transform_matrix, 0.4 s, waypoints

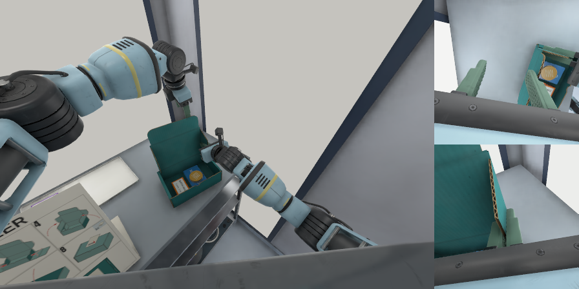R 610 9 137, 82 45 -36, 48 -88 0, 2. L 649 80 294, 32 -3 -95, -83 -50 -26, 62. Base. Head -5 42. Camera 95 -7 599, 74 -6 -67, -9 -100 0
right matrix: 0.318 0.483 0.816 0.610 0.176 -0.876 0.449 0.009 0.931 0.001 -0.364 0.137; gripper: 0.002
left matrix: 0.467 -0.825 0.317 0.649 -0.866 -0.500 -0.027 0.080 0.181 -0.262 -0.948 0.294; gripper: 0.062
base: 0.000 0.000 0.000
head: -0.086 0.734

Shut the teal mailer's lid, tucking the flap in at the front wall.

right matrix: 0.322 0.483 0.814 0.607 0.179 -0.875 0.449 0.007 0.930 0.002 -0.368 0.135; gripper: 0.003
left matrix: 0.473 -0.836 0.279 0.607 -0.876 -0.480 0.049 0.056 0.093 -0.268 -0.959 0.280
